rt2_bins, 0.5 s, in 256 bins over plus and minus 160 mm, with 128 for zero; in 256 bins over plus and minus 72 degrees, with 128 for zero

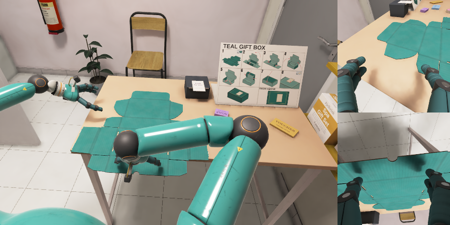R 433 -48 38, 43 8 -90, -10 99 4, 126, tips 0 -75 146, 12 74 147, -12 74 147. L 698 227 70, 50 -66 -56, -83 -54 -10, 116, tips 0 67 146, 12 -66 147, -12 -66 147. Base. Camera 6 -220 667, 74 12 -66, 19 -98 4

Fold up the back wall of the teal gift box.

0 122 128 103 128 129 124 0 128 128 128 128 128 128 128 128 128 156 103 93 114 121 119 20 128 128 128 128 128 128 128 128 128 128 128 128
